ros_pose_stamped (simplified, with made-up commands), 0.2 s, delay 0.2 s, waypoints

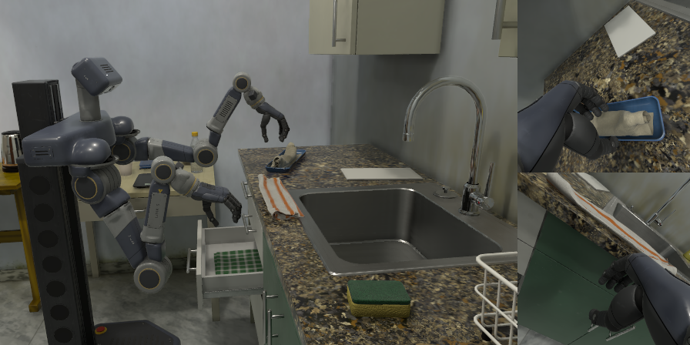R 431 -205 861, 27 7 -96, 96 0 27, 42, tips 15 18 125, 21 75 126, 4 75 125, -12 76 121, -28 78 109. L 637 157 1023, 0 0 -100, -100 1 0, 42, tips 15 -18 125, 21 -75 125, 4 -75 126, -12 -75 121, -28 -78 109. Base. Camera 389 -1378 1334, 12 95 -27, 99 -13 -1
right_pose: {position: {x: 0.4310, y: -0.2047, z: 0.8607}, orientation: {x: 0.696, y: 0.705, z: 0.119, w: 0.070}}
right_gripper: {position: 0.0418}
right_thumb: {thumb_x: 0.0146, thumb_y: 0.0184, thumb_z: 0.1248}
right_index: {index_x: 0.0209, index_y: 0.0749, index_z: 0.1259}
right_middle: {middle_x: 0.0039, middle_y: 0.0755, middle_z: 0.1254}
right_ring: {ring_x: -0.0122, ring_y: 0.0762, ring_z: 0.1212}
right_little: {little_x: -0.0278, little_y: 0.0778, little_z: 0.1092}
left_pose: {position: {x: 0.6370, y: 0.1573, z: 1.0232}, orientation: {x: 0.705, y: -0.709, z: 0.001, w: 0.000}}
left_gripper: {position: 0.0421}
left_thumb: {thumb_x: 0.0148, thumb_y: -0.0184, thumb_z: 0.1246}
left_index: {index_x: 0.0209, index_y: -0.0755, index_z: 0.1252}
left_middle: {middle_x: 0.0038, middle_y: -0.0754, middle_z: 0.1255}
left_ring: {ring_x: -0.0121, ring_y: -0.0754, ring_z: 0.1212}
left_little: {little_x: -0.0277, little_y: -0.0777, little_z: 0.1094}
base: {forward: 0.0000, left: 0.0000, turn_left: 0.000}

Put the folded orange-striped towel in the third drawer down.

right_pose: {position: {x: 0.4307, y: -0.2144, z: 0.8821}, orientation: {x: 0.697, y: 0.704, z: 0.120, w: 0.068}}
right_gripper: {position: 0.0420}
right_thumb: {thumb_x: 0.0147, thumb_y: 0.0181, thumb_z: 0.1249}
right_index: {index_x: 0.0209, index_y: 0.0739, index_z: 0.1259}
right_middle: {middle_x: 0.0040, middle_y: 0.0758, middle_z: 0.1253}
right_little: {little_x: -0.0278, little_y: 0.0779, little_z: 0.1092}
left_pose: {position: {x: 0.6368, y: 0.1566, z: 1.0233}, orientation: {x: 0.705, y: -0.709, z: -0.001, w: 0.005}}
left_gripper: {position: 0.0422}
left_thumb: {thumb_x: 0.0149, thumb_y: -0.0182, thumb_z: 0.1247}
left_index: {index_x: 0.0209, index_y: -0.0757, index_z: 0.1251}
left_middle: {middle_x: 0.0038, middle_y: -0.0755, middle_z: 0.1255}
left_little: {little_x: -0.0276, little_y: -0.0779, little_z: 0.1094}
base: {forward: 0.0000, left: -0.0004, turn_left: 0.000}
